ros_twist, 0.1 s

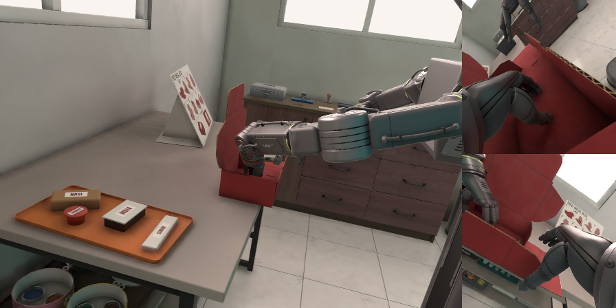R 471 -148 874, 39 22 -89, 92 -1 40, 81, tips 13 -11 103, 18 88 105, 3 90 106, -10 90 102, -23 87 86. L 542 41 815, 1 0 -100, 2 100 0, 45, tips 13 -11 105, 17 -68 105, 4 -68 105, -10 -68 102, -24 -70 92. Base. Camera 407 1018 1261, 21 -92 -34, -96 -26 12

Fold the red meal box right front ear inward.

right_twist: {linear: {x: 0.040, y: -0.012, z: -0.050}, angular: {x: -0.05, y: -0.10, z: 0.15}}
right_gripper: {position: 0.080}
right_thumb: {thumb_x: 0.000, thumb_y: 0.000, thumb_z: 0.000}
right_index: {index_x: 0.000, index_y: 0.000, index_z: 0.000}
right_middle: {middle_x: 0.000, middle_y: 0.000, middle_z: 0.000}
right_ring: {ring_x: 0.000, ring_y: 0.000, ring_z: 0.000}
right_little: {little_x: 0.000, little_y: 0.000, little_z: 0.000}
left_twist: {linear: {x: 0.000, y: 0.000, z: 0.000}, angular: {x: 0.00, y: 0.00, z: 0.00}}
left_gripper: {position: 0.030}
left_thumb: {thumb_x: -0.008, thumb_y: -0.001, thumb_z: -0.011}
left_index: {index_x: 0.000, index_y: 0.000, index_z: 0.000}
left_middle: {middle_x: 0.000, middle_y: 0.000, middle_z: 0.000}
left_ring: {ring_x: 0.000, ring_y: 0.000, ring_z: 0.000}
left_little: {little_x: 0.000, little_y: 0.000, little_z: 0.000}
cmd_vel: {linear: {x: 0.000, y: 0.000}, angular: {z: 0.00}}
